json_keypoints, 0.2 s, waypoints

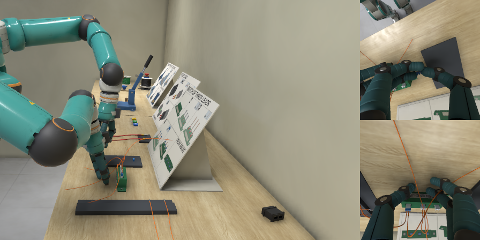R 426 -15 20, 30 7 -95, -17 98 2, 25, tips 0 -18 146, 12 28 147, -12 19 147. L 420 113 75, -7 -2 -100, 44 90 -5, 1, tips 0 11 129, 12 -1 128, -12 -13 131. Base. Camera 421 -1020 435, 21 95 -22, 98 -19 9
{"right": {"points": [390.2, -23.2, 134.6, 429.7, -37.0, 19.9, 421.9, 7.0, 20.7], "thumb": [0.0, -17.9, 145.7], "index": [11.5, 28.3, 146.6], "middle": [-11.5, 19.4, 146.7]}, "left": {"points": [427.9, 115.2, 195.0, 424.3, 121.9, 74.8, 415.2, 103.3, 75.8], "thumb": [0.0, 11.2, 129.0], "index": [11.5, -1.0, 127.6], "middle": [-11.5, -12.5, 131.4]}, "base": [0.0, 0.0, 0.000]}

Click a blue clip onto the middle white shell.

{"right": {"points": [390.2, -23.3, 131.0, 428.7, -34.3, 16.5, 422.6, 1.9, 16.8], "thumb": [0.0, -11.9, 145.7], "index": [11.5, 27.4, 146.6], "middle": [-11.5, 14.4, 146.7]}, "left": {"points": [429.0, 114.4, 194.8, 425.3, 120.9, 74.6, 416.5, 102.9, 75.6], "thumb": [0.0, 4.7, 124.8], "index": [11.5, -1.1, 127.7], "middle": [-11.5, -3.6, 126.9]}, "base": [-0.7, -0.5, 0.000]}
